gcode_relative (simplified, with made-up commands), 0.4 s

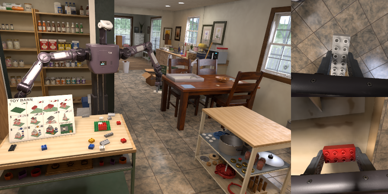R 219 -722 45, -1 0 -100, -17 -99 0, 63. L 68 672 82, 0 0 -100, -58 82 0, 30. Base. Camera 1887 -663 789, -79 51 -33, 52 85 5

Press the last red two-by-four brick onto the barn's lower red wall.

T1 G91 G1 X-17.5 Y79.5 Z21.3 A-0.1 B-0.4 C30.7 S53.1
T2 G91 G1 X-0.4 Y0.3 Z-0.2 A0.0 B0.0 C0.0 S0.0
